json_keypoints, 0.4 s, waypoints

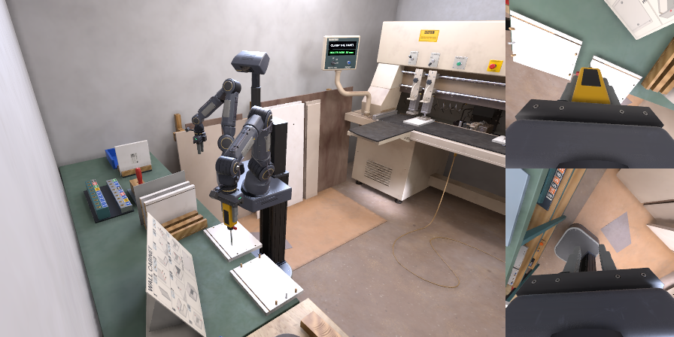R 151 -417 156, 0 0 -100, -71 -71 0, 34. L 390 498 244, 0 0 -100, 36 -93 0, 42. Base. Camera 832 1427 946, -46 -78 -43, -86 51 -1
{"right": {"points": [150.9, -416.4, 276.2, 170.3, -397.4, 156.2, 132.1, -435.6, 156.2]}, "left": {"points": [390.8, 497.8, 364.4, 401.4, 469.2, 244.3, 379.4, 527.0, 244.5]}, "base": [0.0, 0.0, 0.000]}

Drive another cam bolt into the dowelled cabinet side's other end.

{"right": {"points": [151.0, -418.1, 275.7, 170.5, -398.8, 155.8, 132.3, -437.0, 155.6]}, "left": {"points": [390.7, 496.4, 366.1, 399.4, 472.7, 245.9, 380.9, 521.2, 246.2]}, "base": [17.2, -103.7, -0.131]}
